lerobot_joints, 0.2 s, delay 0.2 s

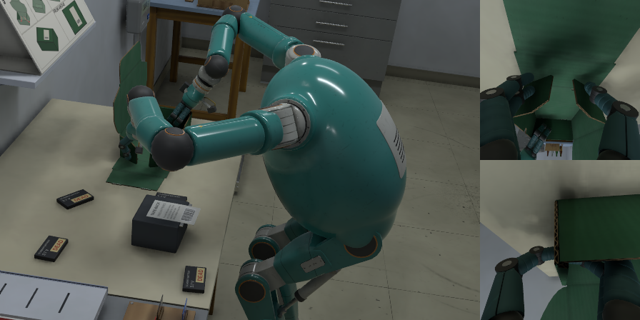R joints 122 67 -87 140 58 -82 11, 467 -113 32, 52 5 -85, -8 100 1, 5, tips 0 -9 127, 12 13 128, -12 13 130. L joints 98 86 -61 124 -78 66 69, 458 165 37, 5 -39 -92, 99 15 -1, 79, tips 0 48 146, 12 -48 146, -12 -48 147. Torso joints 296. Base. Camera -104 1819 972, 15 -87 -46, -97 -23 11
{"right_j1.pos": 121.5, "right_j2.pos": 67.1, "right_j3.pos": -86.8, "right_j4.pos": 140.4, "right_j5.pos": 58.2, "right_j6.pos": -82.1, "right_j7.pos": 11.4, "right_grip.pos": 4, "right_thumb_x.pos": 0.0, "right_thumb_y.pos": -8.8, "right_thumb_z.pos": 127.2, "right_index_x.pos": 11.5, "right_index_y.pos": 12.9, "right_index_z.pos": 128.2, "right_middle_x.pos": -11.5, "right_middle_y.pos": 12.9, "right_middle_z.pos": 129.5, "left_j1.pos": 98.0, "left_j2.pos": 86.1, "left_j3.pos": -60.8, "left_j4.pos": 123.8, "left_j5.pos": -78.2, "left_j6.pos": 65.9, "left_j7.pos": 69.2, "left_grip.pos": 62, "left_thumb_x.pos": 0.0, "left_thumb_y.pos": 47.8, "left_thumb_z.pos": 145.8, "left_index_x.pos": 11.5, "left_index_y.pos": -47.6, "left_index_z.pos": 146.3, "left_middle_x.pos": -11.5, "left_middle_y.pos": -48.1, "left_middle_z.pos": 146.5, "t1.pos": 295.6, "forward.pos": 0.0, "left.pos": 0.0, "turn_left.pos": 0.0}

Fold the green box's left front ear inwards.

{"right_j1.pos": 121.1, "right_j2.pos": 66.8, "right_j3.pos": -87.3, "right_j4.pos": 140.0, "right_j5.pos": 57.7, "right_j6.pos": -82.1, "right_j7.pos": 11.6, "right_grip.pos": 0, "right_thumb_x.pos": 0.0, "right_thumb_y.pos": 4.1, "right_thumb_z.pos": 118.3, "right_index_x.pos": 11.5, "right_index_y.pos": 4.7, "right_index_z.pos": 125.1, "right_middle_x.pos": -11.5, "right_middle_y.pos": 3.4, "right_middle_z.pos": 125.5, "left_j1.pos": 104.3, "left_j2.pos": 71.5, "left_j3.pos": -62.8, "left_j4.pos": 117.2, "left_j5.pos": -81.7, "left_j6.pos": 74.0, "left_j7.pos": 70.2, "left_grip.pos": 61, "left_thumb_x.pos": 0.0, "left_thumb_y.pos": 47.7, "left_thumb_z.pos": 145.9, "left_index_x.pos": 11.5, "left_index_y.pos": -47.2, "left_index_z.pos": 146.3, "left_middle_x.pos": -11.5, "left_middle_y.pos": -47.1, "left_middle_z.pos": 146.6, "t1.pos": 295.2, "forward.pos": -0.1, "left.pos": 0.1, "turn_left.pos": 0.0}
